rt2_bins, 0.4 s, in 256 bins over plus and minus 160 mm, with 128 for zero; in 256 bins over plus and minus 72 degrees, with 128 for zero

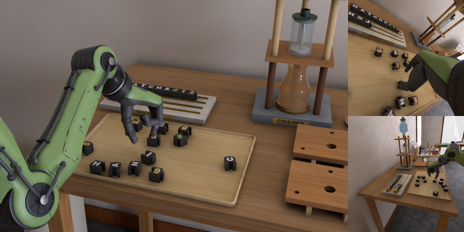R 473 -287 66, -3 -9 -100, 93 -37 1, 22, tips 15 21 124, 15 73 126, 6 44 74, -10 40 66. Base. Camera -245 -778 596, 76 44 -49, 50 -87 0

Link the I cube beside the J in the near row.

0 116 118 115 127 128 123 195 128 128 128 128 128 128 128 128 128 128 128 128 128 128 128
